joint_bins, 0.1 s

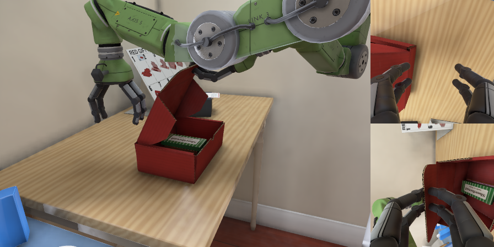R joints -64 -40 35 122 94 95 26, 399 -18 243, 92 0 -40, -40 0 -92, 0, tips 18 -15 144, 18 -1 143, -18 -1 143, -18 -15 144. L joints -12 17 44 46 53 -139 -105, 582 89 131, -2 1 -100, 98 18 -1, 90, tips 19 53 146, 18 -53 147, -18 -53 147, -18 53 147. Torso joints 731. Base. Camera 154 637 357, 38 -86 -35, -92 -39 -3

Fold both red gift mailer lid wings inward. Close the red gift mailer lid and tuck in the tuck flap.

128 128 128 128 128 128 128 0 128 128 128 128 128 128 128 128 128 128 128 128 122 137 117 124 121 139 117 182 128 128 128 128 128 128 128 128 128 128 128 128 128 128 128 128
